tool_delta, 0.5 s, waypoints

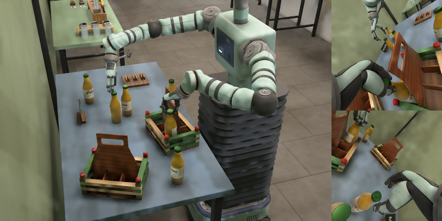R -250 824 1479, 0 100 0, -11 0 -99, 54, tips 12 6 105, 18 72 105, 3 72 105. L 15 829 1277, -2 100 3, 94 3 -34, 16, tips 12 -24 105, 17 -50 105, 3 -55 106. Base. Camera 1019, 0 54 84, 100 1 0

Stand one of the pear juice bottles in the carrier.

R500499500500500500501t500501500i500499500m500500500 L500501523500500500485t499494499i500502499m501504498
